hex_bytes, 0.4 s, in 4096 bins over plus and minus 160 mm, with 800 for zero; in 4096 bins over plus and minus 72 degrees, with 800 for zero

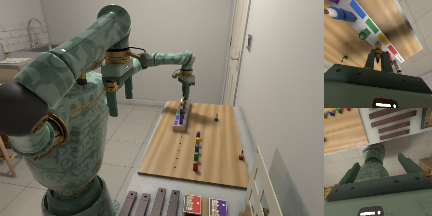R -117 249 554, 0 100 0, -20 0 -98, 110. L 133 459 1123, 0 100 0, -39 1 92, 18. Base. Camera 590, 0 43 90, 100 1 0

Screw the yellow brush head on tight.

8008008008008008000008068058028087FBD5BE63800800800
